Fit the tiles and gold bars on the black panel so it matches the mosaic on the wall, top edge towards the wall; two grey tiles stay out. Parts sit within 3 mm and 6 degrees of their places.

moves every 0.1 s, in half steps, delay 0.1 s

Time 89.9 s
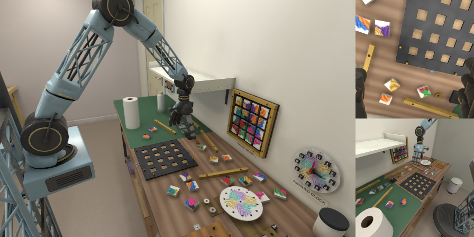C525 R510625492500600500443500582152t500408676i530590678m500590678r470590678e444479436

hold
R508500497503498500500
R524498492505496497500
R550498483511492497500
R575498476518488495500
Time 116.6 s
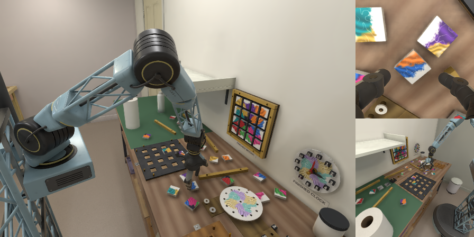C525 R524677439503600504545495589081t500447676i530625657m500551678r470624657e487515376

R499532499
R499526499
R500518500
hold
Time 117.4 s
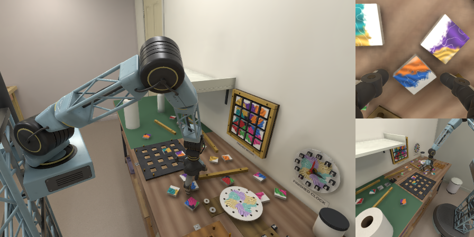C525 R523683439503600504545495589085t500445676i530625657m500553678r470624657e490519379

Rt500505500m500495500
Rt500508500
Rt500505500m500495500
Rt500505500m500495500
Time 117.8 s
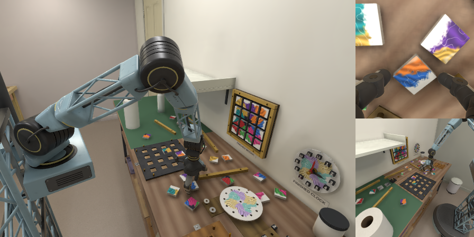C525 R523683439503600504545495589076t500450676i530625657m500549678r470624657e490519379

Rt500504500m500495500
Rt500503500i500499501r500499501
Rt500504499i500495505m500494499r500494505
R500498500i500493506r500493506
R500484500t500505499i500492506m500493499r500493506
R499466501500502500500i500495504r500492506
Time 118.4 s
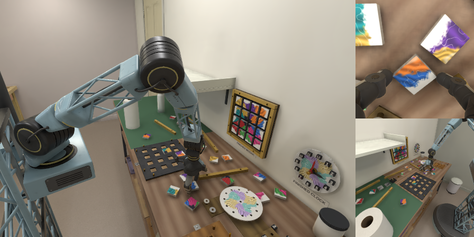C525 R523683439503600504545495589071t500452676i530620661m500546678r470620661e490519379

R492452512500510500500i500498501r500493505
R484450526500524503500t500504500i500501499
R474456550500544503500r500495503e478460545
R464466567499560501500r500495503e479458578
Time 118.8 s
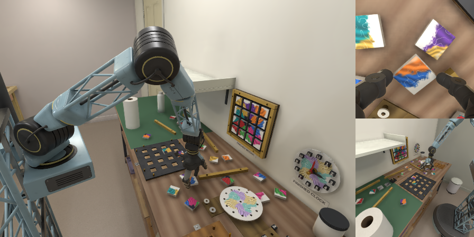C525 R522675441503600504552495585071t500452676i530610669m500546678r470612667e486512380

R458480577499568501500
R456492582499570501500r500496502
R458498577499570501500
R459500576499570501500e475482606
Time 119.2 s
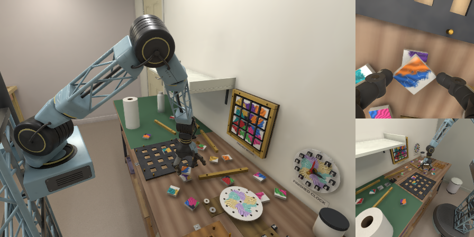C525 R514670457504600502586496551071t500452676i530610669m500546678r470607670e481504400

R457504575500570500500e475490603
R459508576500568500500e472494604
R462518573499564499500e473500602
R464526567499560499500e473510602
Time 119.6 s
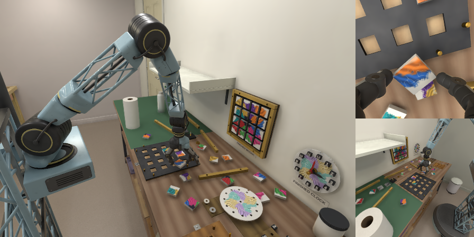C525 R505671473504600500600496502071t500452676i530610669m500546678r470605671e476501422

R469530553501548499500e477514586
R479526538501534499500e484514563
R490516518500518500500e492510536
R497506506500506500500e498502511
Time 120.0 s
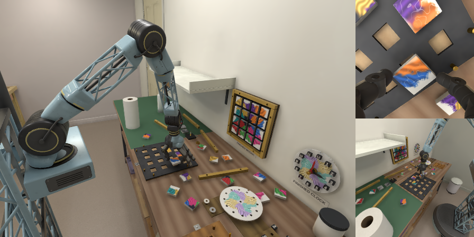C525 R499676485505600498594495467071t500452676i530610669m500546678r470605671e471504440

Re499500501
hold
hold
R499504501499500499500
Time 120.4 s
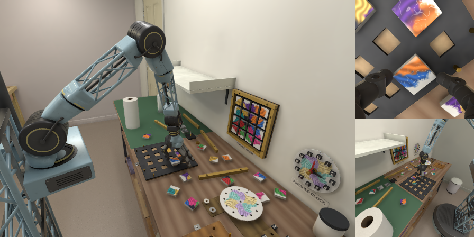C525 R499677485505600498593495464071t500452676i530610669m500546678r470605671e471504442

R499508501
R497510503500500497500
R500510500
R500510500499500499500
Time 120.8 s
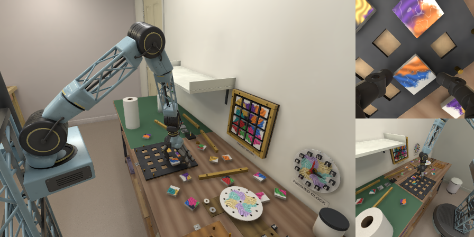C525 R498679486506600498593494464071t500452676i530610669m500546678r470605671e470505444

R500508500
R500506500
hold
hold
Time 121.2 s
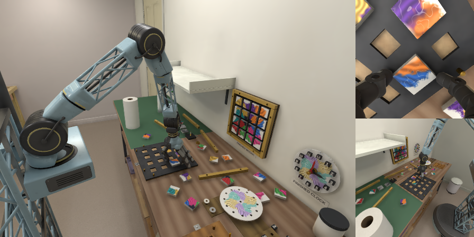C525 R498680486506600497593493464071t500452676i530610669m500546678r470605671e470506446

hold
Rt500503500i500503498m500495500
Rt500501500i500501499m500498500
Rt500499500i500501500m500501500
hold
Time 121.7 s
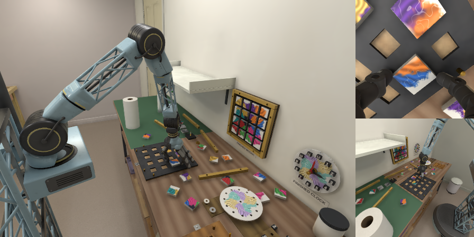C525 R498680486506600497593493464072t500452676i530611669m500547678r470605671e470506447

Rt500499500i500499501m500501500
Rt500498500i500499501m500501500
Rt500497500m500502500
Ri500504497r500504497
Ri500508494r500511493
Ri500506495r500515490
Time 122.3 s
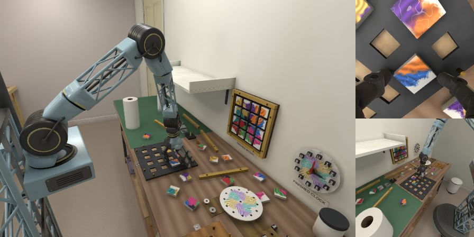C525 R498680486507600497593493464077t500449676i530609669m500549678r470606670e470506447

R500496500i500512491r500513491
R500482500r500509493e503490481
R501468499i500510492e500480470
R506458487501500501500i500508493r500503497e496472462
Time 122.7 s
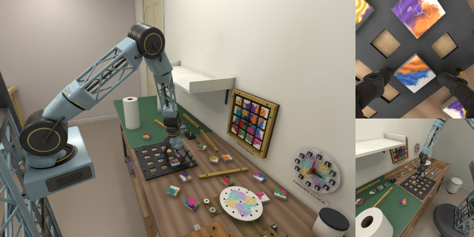C525 R498679486507600497593493464078t500448676i530617663m500549678r470621660e470505445

R513456477i500505496e497472452
R525464460502498504500
R535480440502494504500
R546492418503494505500
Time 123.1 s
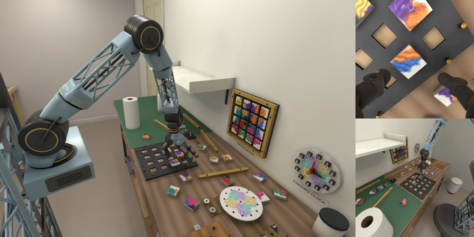C525 R501671481506600498593494465078t500448676i530624658m500549678r470624657e470500435

R550498408502494507500
R548510414502494507500e539516411
R540520428502494504500e534522429
R528524450
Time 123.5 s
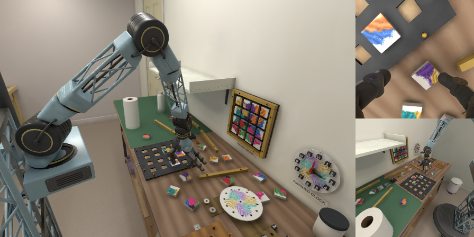C525 R511670463501600499595498469078t500448676i530625657m500549678r470624657e477501417

R517524469500498503500
R508514485
R503506494500500500500
hold
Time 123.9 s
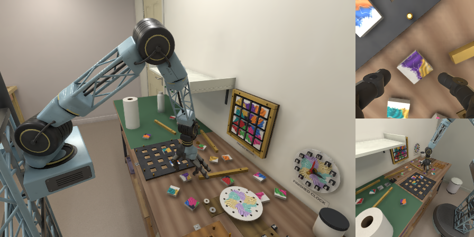C525 R515675456499600500596501471078t500448676i530625657m500549678r470624657e481505410

hold
R499512501t500498500m500502500
R499524499t500496500m500504500
R497532500
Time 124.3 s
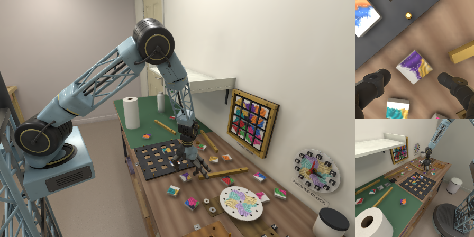C525 R515675456500600500596500471078t500448676i530625657m500550678r470624657e481505411

R499532501
R500526500t500499500
R501518499
R500508500
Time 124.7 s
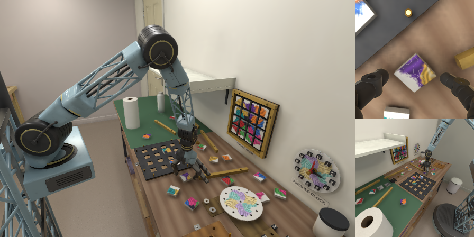C525 R515682456500600500596500471084t500445676i530625657m500553678r470624657e484510414

hold
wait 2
Rt500502500m500498500
Rt500505500m500495500
hold
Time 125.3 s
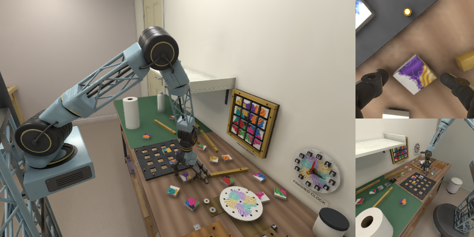C525 R515683456500600500596500471083t500446676i530625657m500552678r470624657e484510415

Rt500505500m500495500
Rt500505500m500495500
Rt500505500m500495500
Rt500501500m500498500
Rt500503499i500497503m500494499r500497503
R500498500i500493506r500494505
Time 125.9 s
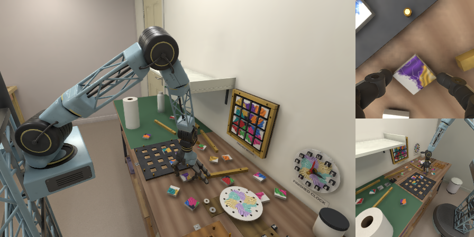C525 R515683456500600500596500471073t500451676i530625657m500547678r470624657e484510415

R500484500t500504499i500493506m500493499r500493506
R499466501t500505500i500493505r500492506
R499452507500492500500i500494505r500492506e483472477
R497450516500478500500i500494505r500492506e486474474
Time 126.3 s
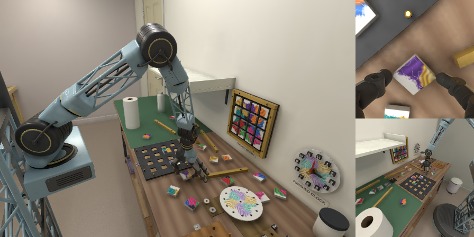C525 R515678456500600500596500471071t500451676i530616664m500546678r470616664e483508413

R495456530500460500500i500494504r500493505e490484478
R490466544500442500500i500499501r500493504e498496487
R486480560500426500500e508512494
R486490570500414500500i500499500r500497502e520524499
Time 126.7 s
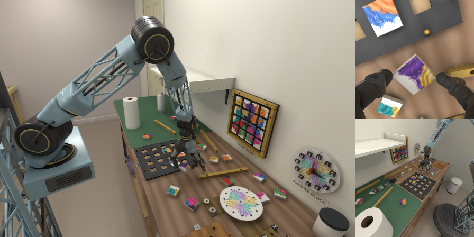C525 R513670463500600500600500505071t500451676i530612667m500546678r470607670e480504409

R486498573500408500500i500500499e524532503
R484500575500406500500e524536506
R483500573500406500500e525540509
R484498575500406500500e526540510
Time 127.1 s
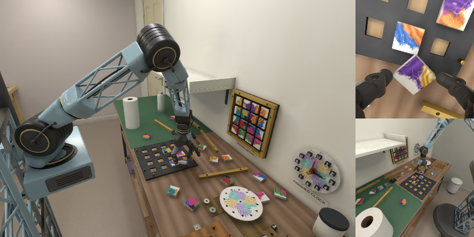C525 R510669479500600499574500567071t500451676i530608670m500546678r470606671e485510410

R486500573501408499500e526542513
R486500573501408499500
R483500573500406500500
R484498575500406500500e521548521
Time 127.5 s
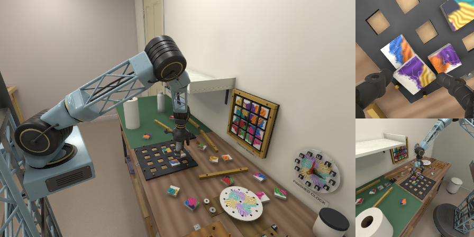C525 R507669495501600499515501599071t500451676i530608670m500546678r470606671e490519413

R486500573500408500500e521550521
R486500573501408501500e520550526
R484504572503408500500e517548532
R486510570501412499500e515550535
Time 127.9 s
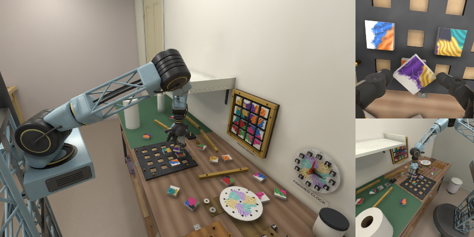C525 R504669510500600499448501586071t500451676i530608670m500546678r470606671e495529418

R487520563501422499500e513554536
R487528553500432500500e511552536
R492530539500450500500e507542531
R494528524501468499500e505532521
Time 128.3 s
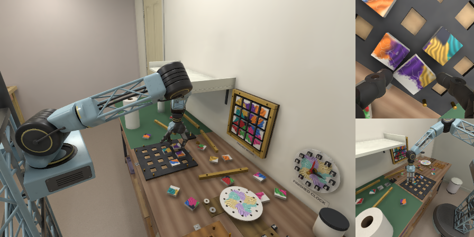C525 R501674523500600499411500546071t500451676i530608670m500546678r470606671e497541426

R496516510501484499500e502516510
hold
R500498500
hold
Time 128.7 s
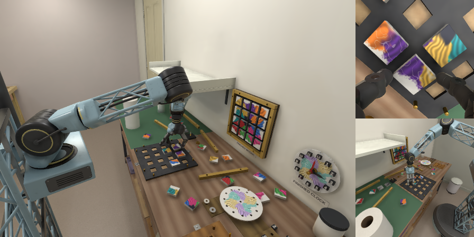C525 R500677525501600499407501536071t500451676i530608670m500546678r470606671e498545429

hold
R501504501
R501510501500500497500
R501514501
R500514500499500499500
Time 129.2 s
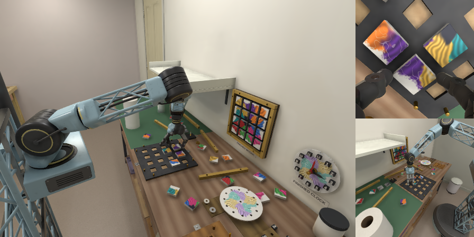C525 R501678525501600499407501536071t500451676i530608670m500546678r470606671e498545429

R500514500
R500512500
hold
hold
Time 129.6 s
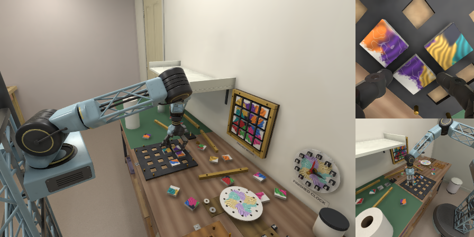C525 R501681525502600499407502536071t500451676i530608670m500546678r470606671e498547431

hold
Rt500502500i500503498m500496500
Rt500501500i500501500m500499500
Rt500499500m500501500
hold
Rt500499500i500499500m500501500
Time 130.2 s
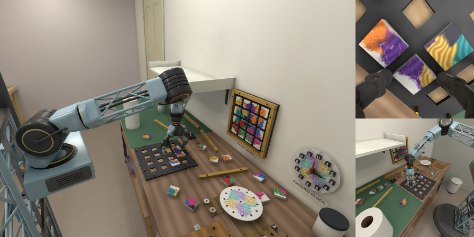C525 R501681525502600499407502536073t500451676i530608670m500547678r470606671e498547431

Rt500498500i500501500m500501500
Rt500497500m500502500
Ri500501500
R500494500i500506496r500508495
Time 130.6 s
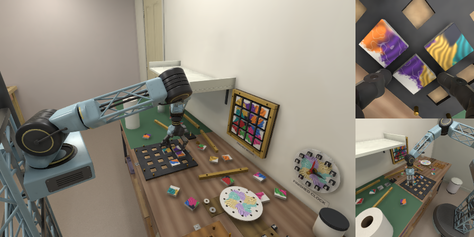C525 R501681525502600499407502536076t500449676i530609670m500548678r470606671e498547431

R500478500i500511492r500513491
R504462498i500509493r500515489
R515452495i500506495r500511491e499478480
R536456489500502500500i500505496r500507494
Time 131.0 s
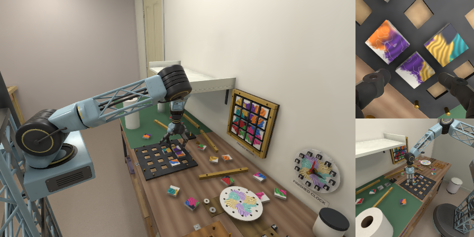C525 R501676525502600499407502536078t500448676i530617664m500549678r470618662e497544430

R560468484500504500500i500509492r500504496
R582482480501506501500
R602492476501506501500i500505496r500502499e515524468
R613498470500506500500i500504496e517532469
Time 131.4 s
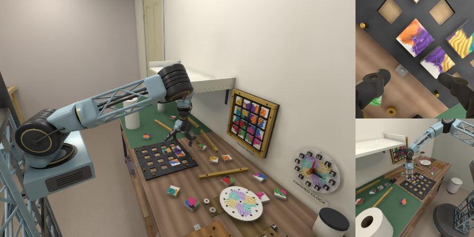C525 R515670522501600499408502539078t500448676i530622660m500549678r470624657e498542424

R619500469500506500500i500503497e516534474
R616500469500506500500i500501499e513534482
R616502469500506500500e511536485
R619502469501506499500e511540494
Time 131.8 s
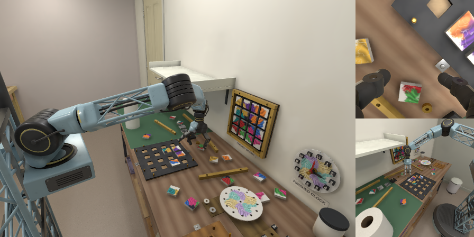C525 R540669515500600499410501543078t500448676i530625657m500549678r470625657e502550418

R619500469501506499500e510542501
R616500469501506499500e507542507
R616500469500506497500e507548519
R609506471500506497500e504552525
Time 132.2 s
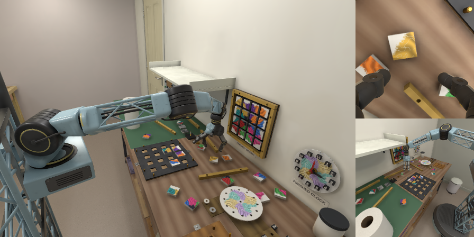C525 R565670508499600500412499547078t500448676i530624657m500549678r470625657e504559418

R596516476500506497500e502558534
R575522482500504497500
R549526490500504497500
R527520494
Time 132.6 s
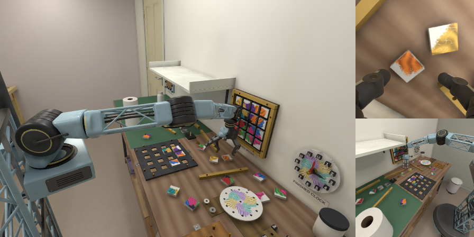C525 R583673503499600500413499550078t500448676i530624657m500549678r470625657e504572424

R510510498
R503502500
hold
hold
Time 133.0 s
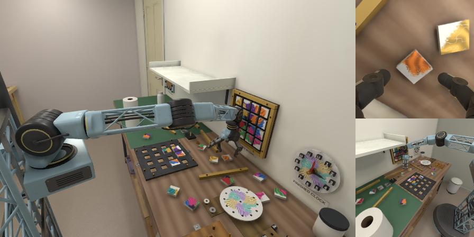C525 R586675503500600500414500550078t500448676i530624657m500549678r470625657e504575427

R500510500t500497500m500504500
R500522500
R500532500
R500534500
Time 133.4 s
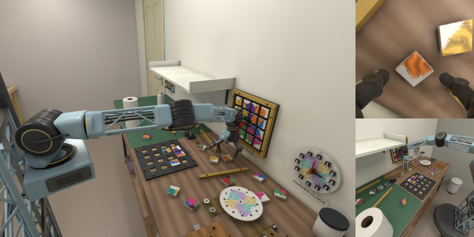C525 R586678503500600500414500550083t500446676i530624657m500552678r470625657e504576427

R500528500
R499518501
R499508501
hold
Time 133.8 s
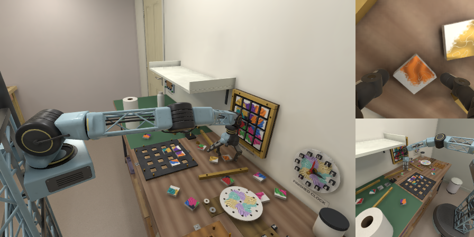C525 R586683503500600500414500550084t500445676i530624657m500553678r470625657e504580428

hold
Rt500502500m500498500
Rt500505500m500495500
hold
Rt500505500m500495500
Rt500505500m500495500
